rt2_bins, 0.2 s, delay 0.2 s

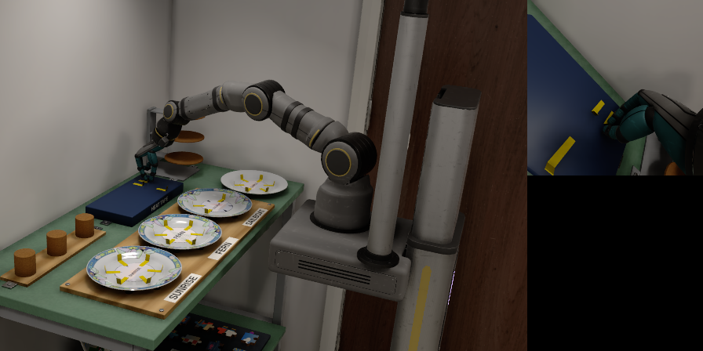R 660 -149 34, -14 0 -99, 99 0 -14, 0, tips 13 30 104, 13 47 106, 5 37 62. Base. Camera -234 1490 731, 30 -89 -34, -94 -34 8

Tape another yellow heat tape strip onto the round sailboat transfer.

0 128 128 132 128 128 128 255 128 130 128 128 127 127 128 128 128 128 128 128
